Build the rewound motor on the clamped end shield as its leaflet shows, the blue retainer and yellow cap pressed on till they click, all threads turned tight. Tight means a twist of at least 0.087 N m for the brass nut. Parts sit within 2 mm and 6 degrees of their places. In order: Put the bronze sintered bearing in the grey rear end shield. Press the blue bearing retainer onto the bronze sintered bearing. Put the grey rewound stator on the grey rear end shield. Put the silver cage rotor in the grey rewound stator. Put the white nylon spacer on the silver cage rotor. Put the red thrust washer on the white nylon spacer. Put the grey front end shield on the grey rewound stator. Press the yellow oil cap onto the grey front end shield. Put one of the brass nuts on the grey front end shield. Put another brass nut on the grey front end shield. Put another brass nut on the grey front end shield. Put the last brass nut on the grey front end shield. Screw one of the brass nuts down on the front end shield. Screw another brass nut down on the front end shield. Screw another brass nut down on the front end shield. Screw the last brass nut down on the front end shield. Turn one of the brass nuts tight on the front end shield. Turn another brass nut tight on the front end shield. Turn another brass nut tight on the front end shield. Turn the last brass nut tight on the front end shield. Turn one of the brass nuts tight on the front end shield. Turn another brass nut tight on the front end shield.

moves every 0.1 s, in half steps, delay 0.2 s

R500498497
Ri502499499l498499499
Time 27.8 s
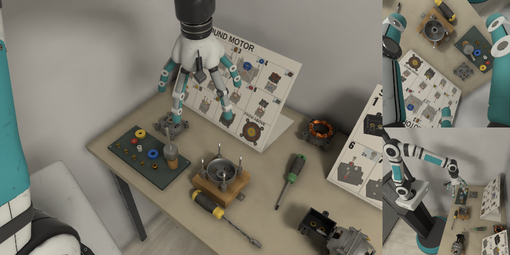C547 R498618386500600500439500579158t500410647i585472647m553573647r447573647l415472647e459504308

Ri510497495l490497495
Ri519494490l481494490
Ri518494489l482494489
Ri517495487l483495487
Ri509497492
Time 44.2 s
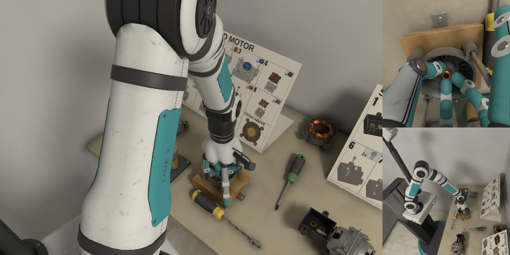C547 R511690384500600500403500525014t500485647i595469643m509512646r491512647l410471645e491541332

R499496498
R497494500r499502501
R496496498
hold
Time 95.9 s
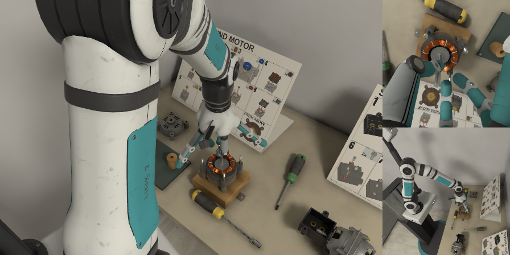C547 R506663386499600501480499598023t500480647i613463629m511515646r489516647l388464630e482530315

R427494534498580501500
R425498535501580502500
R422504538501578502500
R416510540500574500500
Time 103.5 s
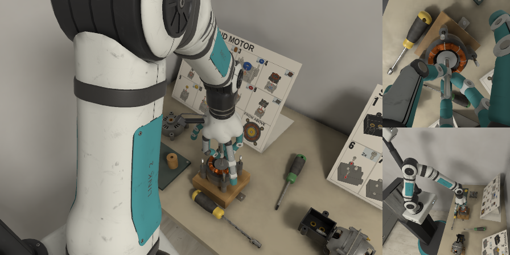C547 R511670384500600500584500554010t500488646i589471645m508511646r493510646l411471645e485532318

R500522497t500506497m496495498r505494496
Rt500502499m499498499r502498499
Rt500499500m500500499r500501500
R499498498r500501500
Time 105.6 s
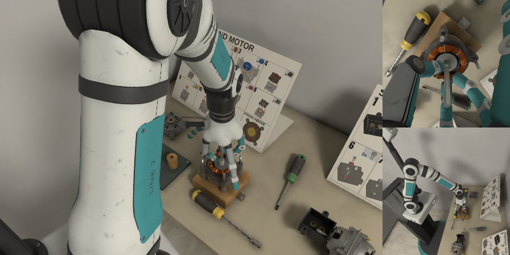C547 R510669384500600500584500554022t500482646i601467638m511515647r488517647l398467638e485533319

R489430506498506501500t500497500i507498494m501502500r500501500l494498495
R467446517498516501500t500495500m503505500r498504500l497499497
R443460531500530500500t500495500m503504500
R422476543500542500500l498500498
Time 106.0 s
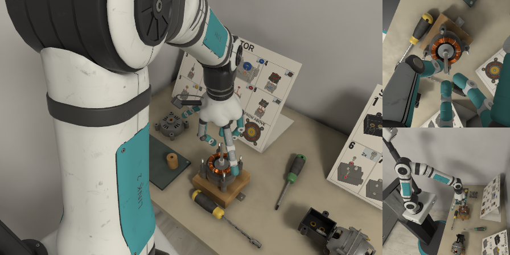C547 R509653385500600500586500550023t500480647i611464631m511516646r488516647l389464631e481528309

R410486550500548500500i501500499r499501500l497499497
R405496554500550500500
R405506554501552502500
R405514554501552502500
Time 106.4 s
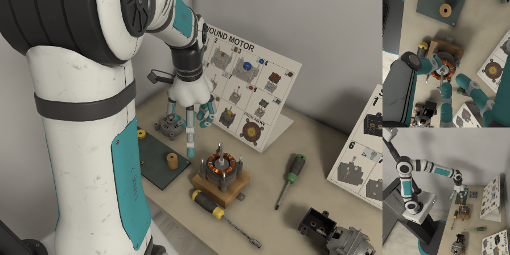C547 R491648396501600500598499520031t500476647i612464629m514519646r486519647l389464631e477528311

R406520553501550502500
R408530552501550502500
R410538550501548502500
R414548547501546502500
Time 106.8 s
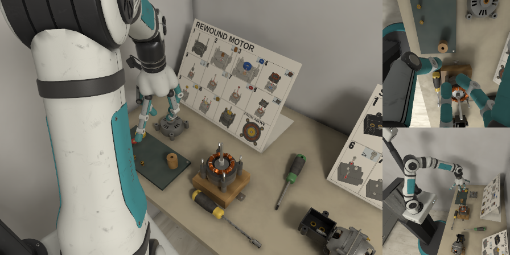C547 R470652408501600499598499481032t500476647i613464629m514519646r486519647l389464630e471533322

R420558544503544500500
R428570541503540500500
R438580535501534502500
R453590525503526503500
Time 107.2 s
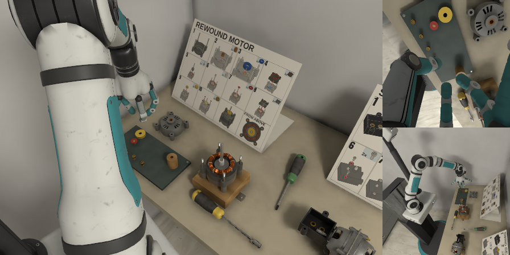C547 R451664420501600499586499448032t500476647i613464629m514519646r486519647l389464630e464541335

R470594517504518502500
R484580508503510500500
R493558504
R497528500
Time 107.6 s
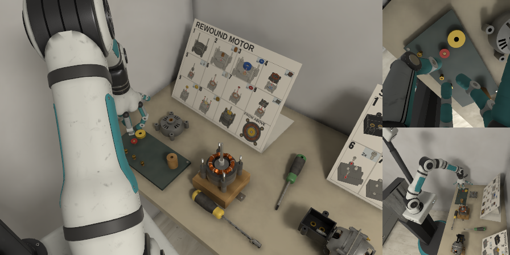C547 R441684425501600500575499434032t500476647i613464629m514519646r486519647l389464630e458553348

R500506497501500502500
R502498496
hold
R500502497
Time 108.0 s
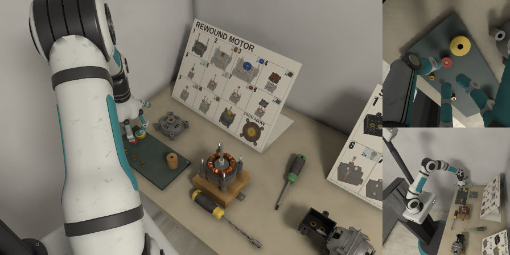C547 R441690426500600500574500433032t500476647i613464629m514519646r486519647l389464630e457558352

R502524499
R502544499
R500544497
R499532498
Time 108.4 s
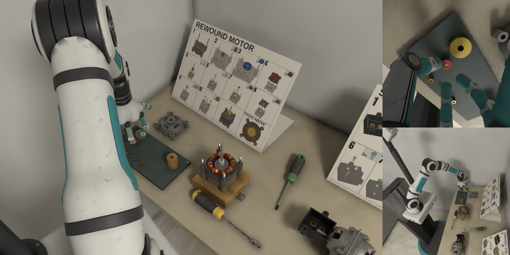C547 R441694426500600500574500433032t500476647i613464629m514519646r486519647l389464630e456559353

R500516497
hold
hold
Rt500502500m499499500r501499500l499500499
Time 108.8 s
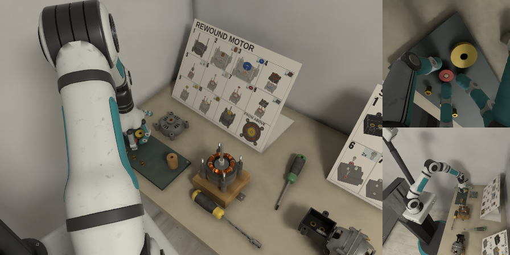C547 R441700426500600500574500433032t500476647i613464629m514519646r486519647l389464630e456564356

Rt500505500m497496500r503496500
Rt500505500
Rt500505500m497496500r503496500
Rt500505500m497496500r503496500
Rt500505500m497496500r503496500
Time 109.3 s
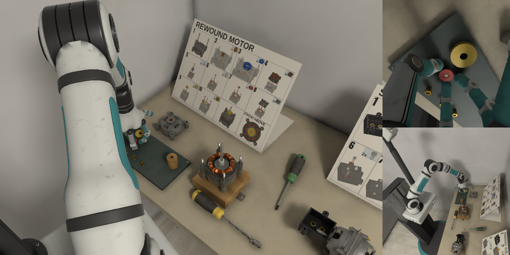C547 R441700426500600500574500433024t500480647i613464629m512517647r488517647l390464631e456564356

Rt500501499m500499499r500499499
Rt500504497i499500501m498497497r502497497
Rt500508495i496501503m496494496r504495496l502500501
Ri494502505m497495497r503495497l505502504
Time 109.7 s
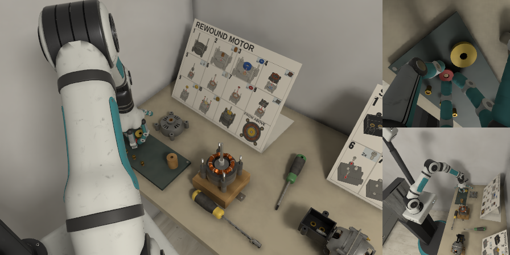C547 R441700426500600500574500433019t500483648i613464629m510514647r490515647l390464632e456564356

Rt500507497i494502505l506502505
Ri494502505l504502503
Ri494502505l502501501
Ri494502504
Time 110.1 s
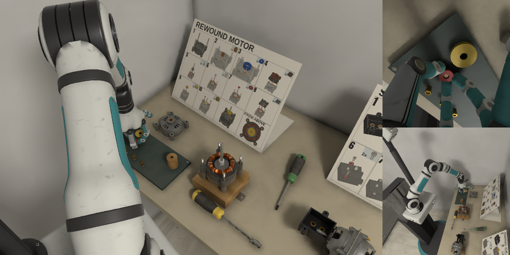C547 R441700426500600500574500433018t500484646i607465633m510514646r490514646l397467638e456564356

Ri494502504l499499499
R502492499i493502504
R502466499i494502504l497499498
R503434495i494502503
